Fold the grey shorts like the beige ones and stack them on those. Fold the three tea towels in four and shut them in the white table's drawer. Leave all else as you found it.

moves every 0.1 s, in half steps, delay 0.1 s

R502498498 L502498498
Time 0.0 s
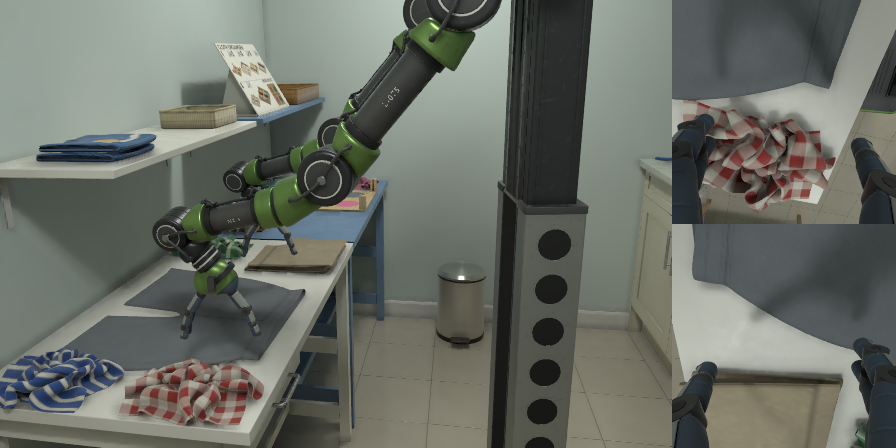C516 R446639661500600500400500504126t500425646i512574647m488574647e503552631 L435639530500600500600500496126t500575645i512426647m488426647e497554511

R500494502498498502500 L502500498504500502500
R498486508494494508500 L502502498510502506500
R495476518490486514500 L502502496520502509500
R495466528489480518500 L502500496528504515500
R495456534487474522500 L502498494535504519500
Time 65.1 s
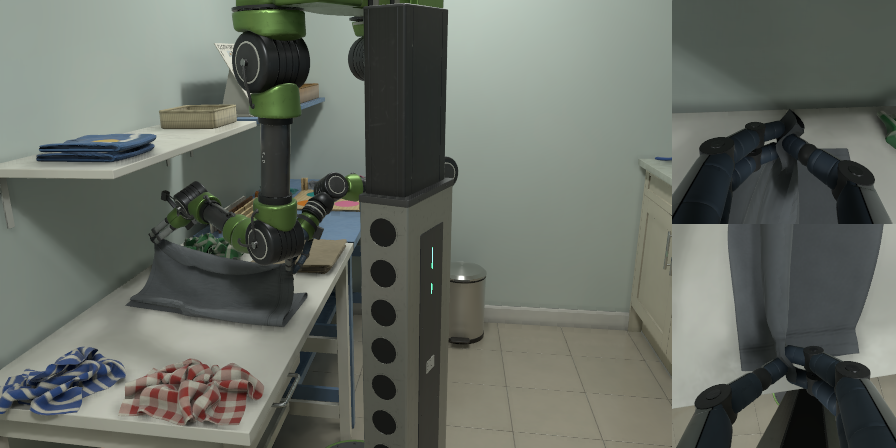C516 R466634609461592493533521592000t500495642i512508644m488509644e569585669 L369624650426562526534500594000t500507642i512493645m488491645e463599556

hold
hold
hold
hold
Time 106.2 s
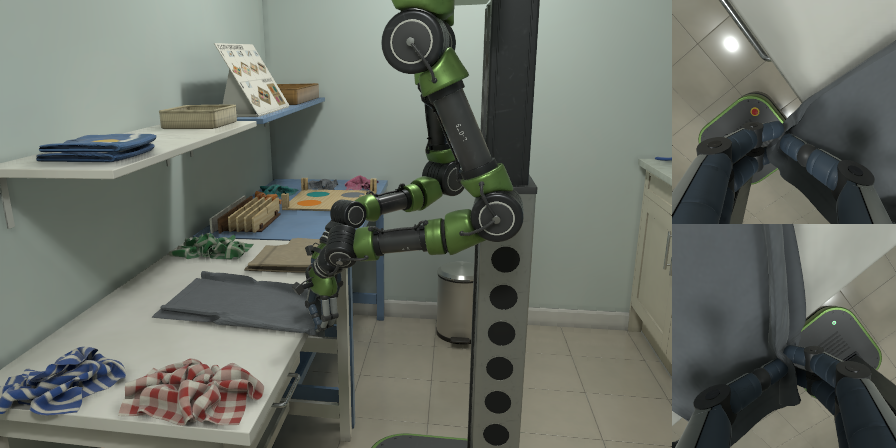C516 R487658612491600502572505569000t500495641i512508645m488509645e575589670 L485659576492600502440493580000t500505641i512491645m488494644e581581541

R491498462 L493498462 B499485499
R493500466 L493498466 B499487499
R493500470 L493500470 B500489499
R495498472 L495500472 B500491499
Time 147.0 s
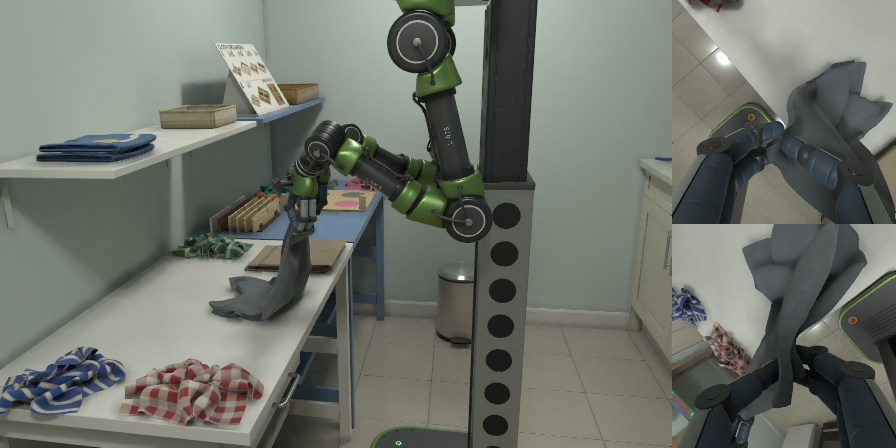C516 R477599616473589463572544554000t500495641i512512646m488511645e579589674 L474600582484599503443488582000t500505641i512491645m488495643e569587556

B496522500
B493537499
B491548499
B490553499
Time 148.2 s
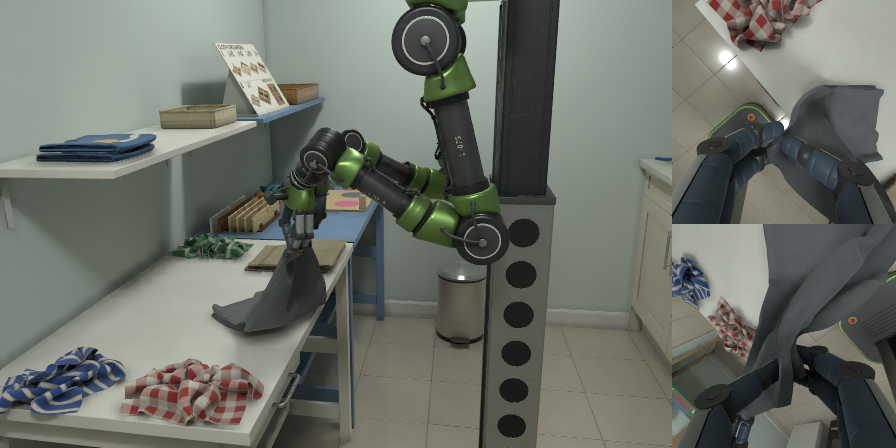C516 R476599585473589463572544553000t500495641i512512646m488511645e579589641 L474600551484599503444489582000t500505641i512491645m488495643e568587523

hold
hold
hold
hold
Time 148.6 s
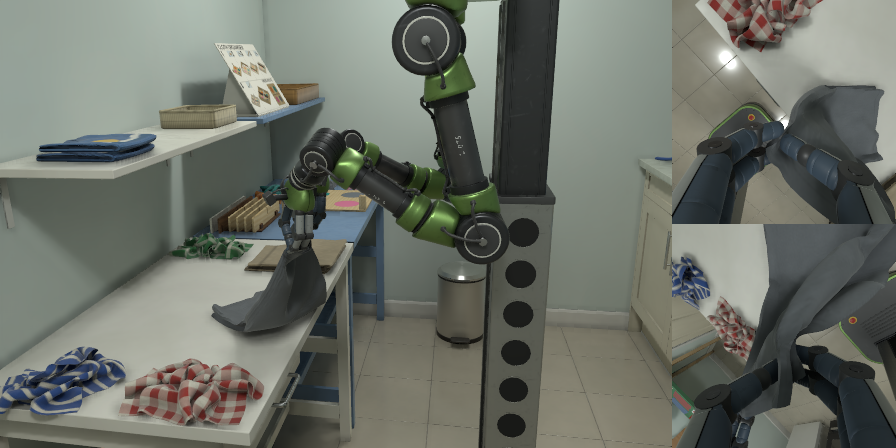C516 R476599583473589463572544553000t500495641i512512646m488511645e579589641 L473600549484599503444488582000t500505641i512491645m488495643e568587523

hold
hold
B495493500
B486482500
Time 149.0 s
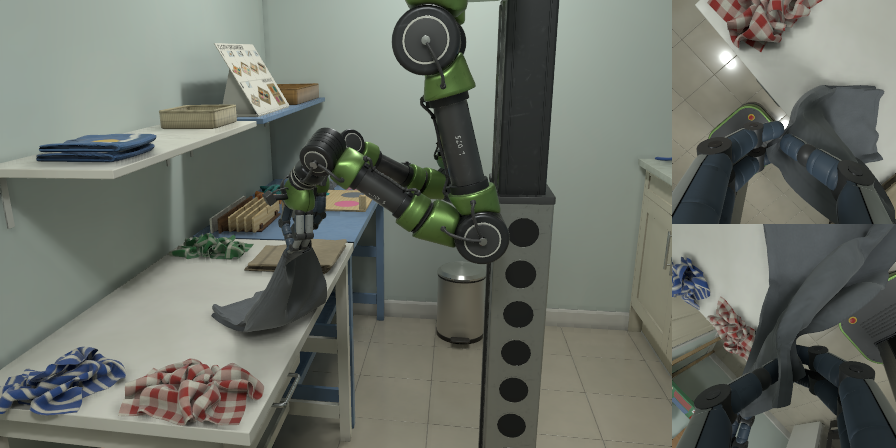C516 R476599584473589463572544553000t500495641i512512646m488511645e580589642 L474600550484599503444488582000t500505641i512491645m488495643e569587524

B476469500
B469460499
B466456499
B467458499
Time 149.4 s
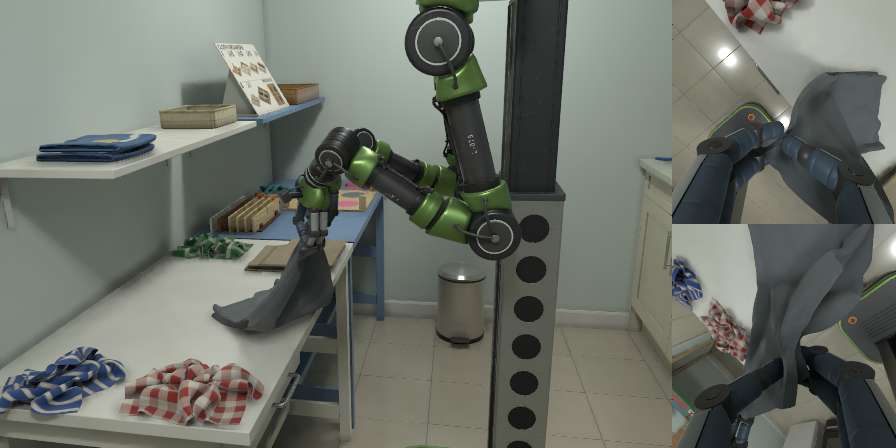C516 R489599595473589464572544553000t500495641i512512646m488511645e596589655 L487600561484599503444488582000t500505641i512491645m488495643e584587536

B472464500
B481475500
B491488500
hold
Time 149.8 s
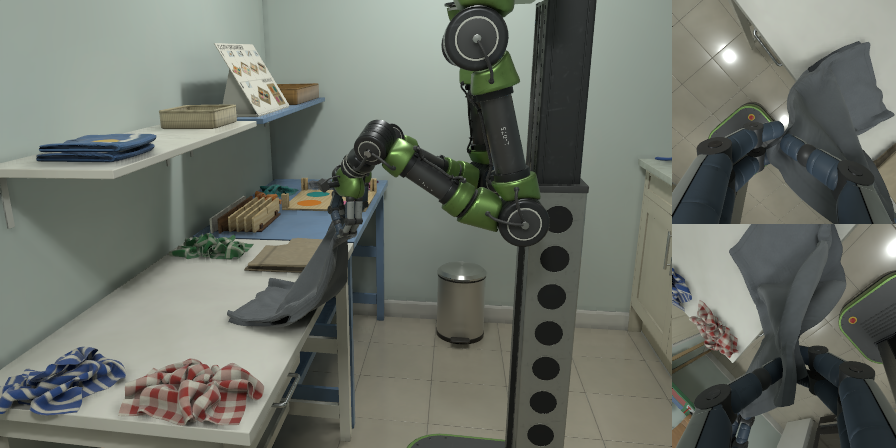C516 R504598608472589463572545553000t500495641i512512646m488511645e606589665 L501599574483599502444488582000t500505641i512491645m488495643e595587546

hold
hold
hold
hold
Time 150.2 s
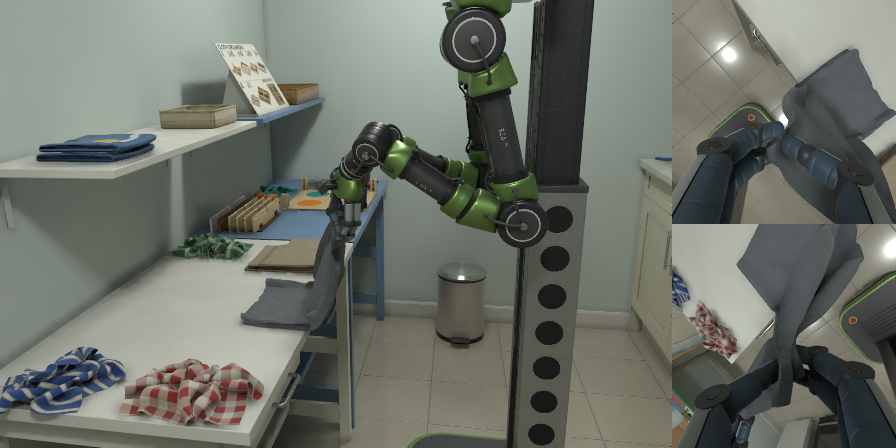C516 R502599606473589464573544553000t500495641i512512646m488511645e605589664 L499600572484599503444488582000t500505641i512491645m488495643e594587546

hold
hold
hold
hold
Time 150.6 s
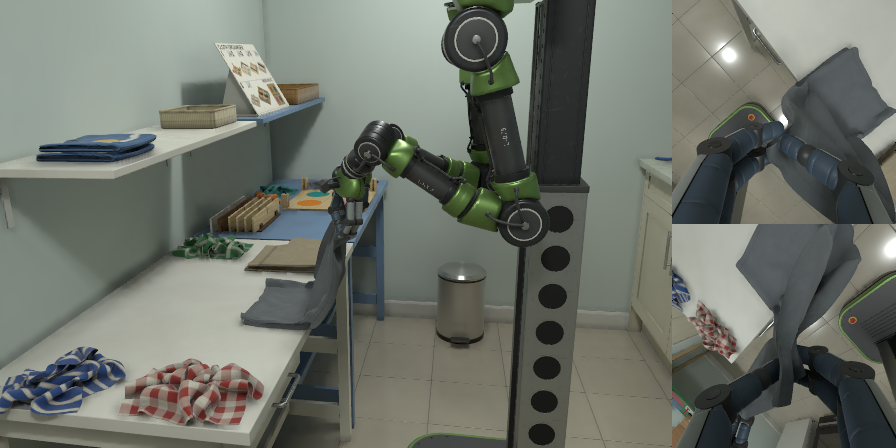C516 R503599607473589463572544553000t500495641i512512646m488511645e606589664 L500600573484599503444488582000t500505641i512491645m488495643e595587546

hold
B505500500
B518501500
R500500502 B533501500
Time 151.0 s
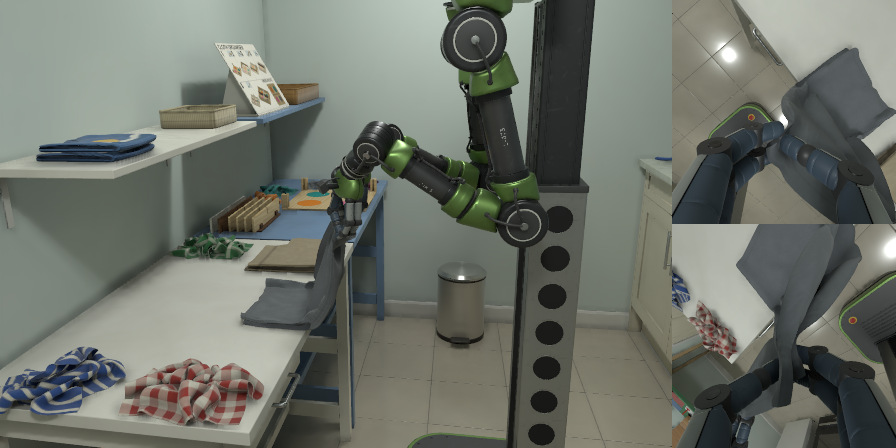C516 R502598607473589463572544553000t500495641i512512646m488511645e603589665 L499600573483599503444488582000t500505641i512491645m488495643e592587546

B544502500
B548502500
B547502500
B539502500
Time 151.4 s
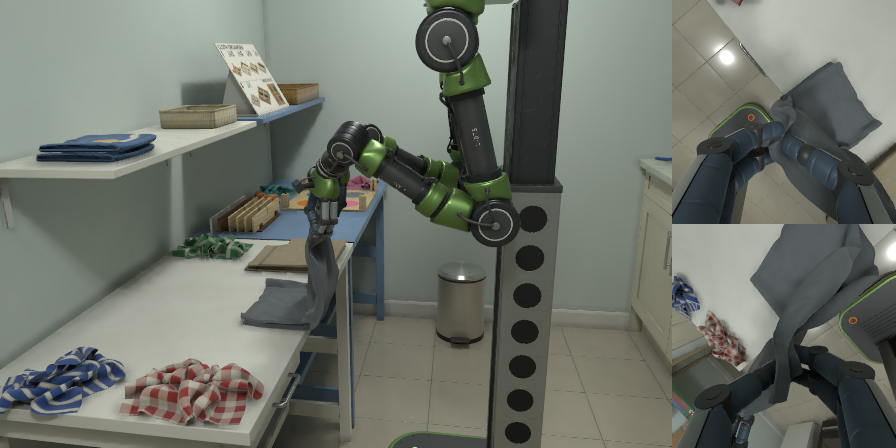C516 R482599610473589463573544553000t500495641i512512646m488511645e583589668 L479600576484599503444489582000t500505641i512491645m488495643e572587549

B525501500
hold
hold
hold
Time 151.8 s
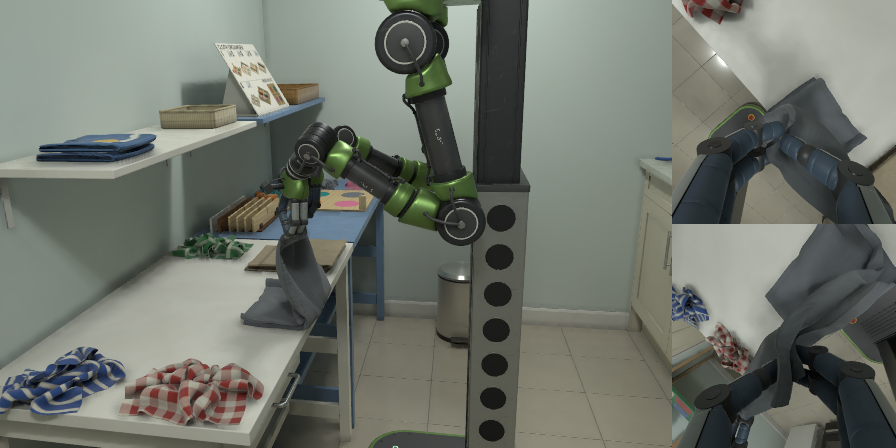C516 R473599612473589463573544553000t500495641i512512646m488511645e578589669 L470600577484599503444489582000t500505641i512491645m488495643e567587550

hold
hold
hold
hold
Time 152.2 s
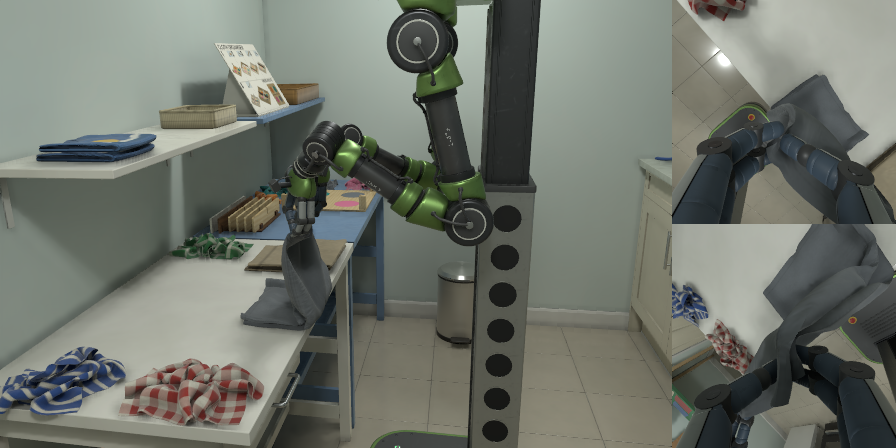C516 R475599611473589463572544553000t500495641i512512646m488511645e577589669 L472600577484599503444488582000t500505641i512491645m488495643e566587550

hold
hold
hold
hold
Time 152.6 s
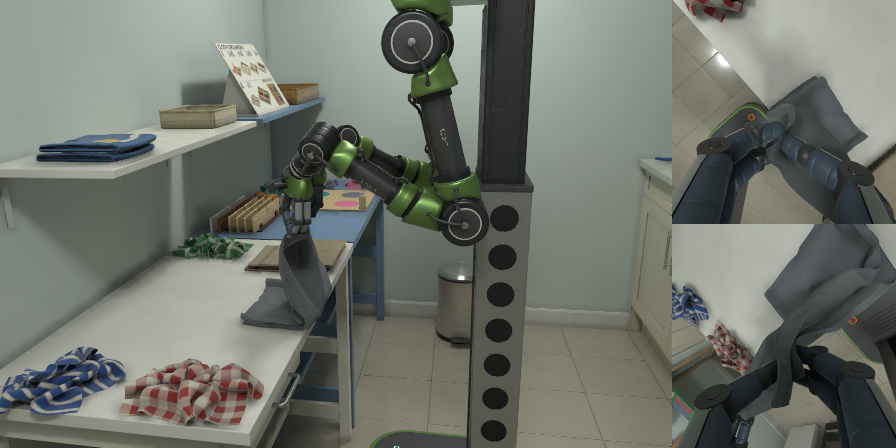C516 R474599611473589463572544553000t500495641i512512646m488511645e577589669 L472600577484599503444488582000t500505641i512491645m488495643e566587550

hold
hold
R494504502500500498500 L492504502
R488510504500500496500 L484508504500500498500
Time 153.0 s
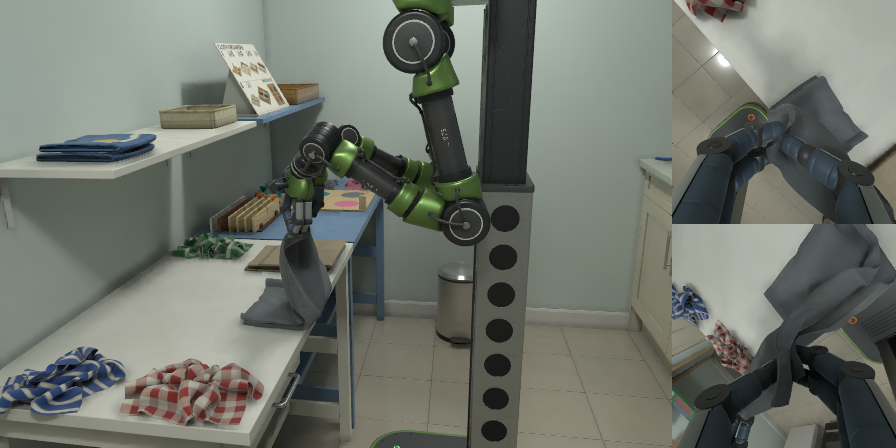C516 R474599611473589463572544553000t500495641i512512646m488511645e577589669 L471600577484599503444488582000t500505641i512491645m488495643e566587550

R480518507502500494500 L472516507500502496500
R472526509502498492500 L462522509500502494500
R466528511502498490500 L456526511498502494500
R464530511502498490500 L454526511498500494500
